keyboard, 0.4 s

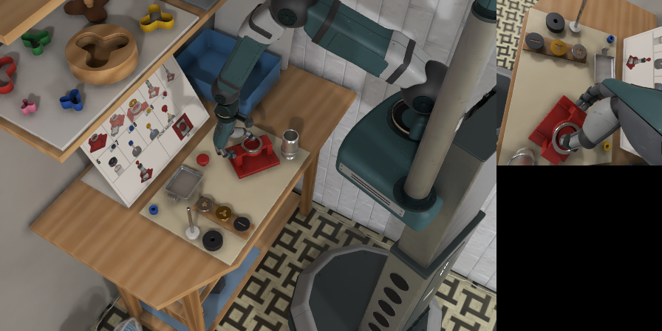R -31 1303 1027, 56 80 23, -74 60 -31, 62, tips 15 8 124, 21 85 125, 4 85 125. Base. Camera 1426, -1 81 59, 100 1 0

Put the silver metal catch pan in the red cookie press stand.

> a50 r6 s30 q11 x29 thumb 0 16 0 index 0 -16 0 middle 0 -15 0
